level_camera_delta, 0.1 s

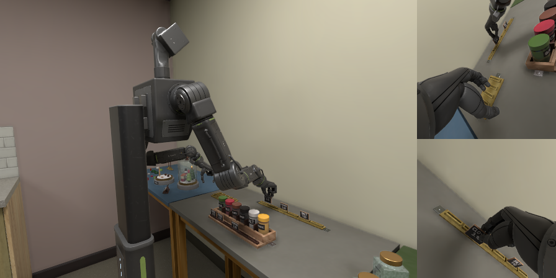R 302 443 1147, 18 98 12, 81 -21 55, 0, tips 13 34 103, 21 44 106, 6 44 105, -8 34 51, -15 29 52. L -13 385 1277, 0 100 0, -100 0 -7, 45, tips 13 -10 105, 20 -68 105, 6 -68 106, -9 -34 55, -18 -33 50. Base. Camera 1341, 0 11 99, 100 3 0

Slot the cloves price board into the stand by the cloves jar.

R439467454502500497500t505533480i494481490m498483490r500500500l501500500 L500500500500500500501t500500500i500501500r500500500l500500500 B500500500
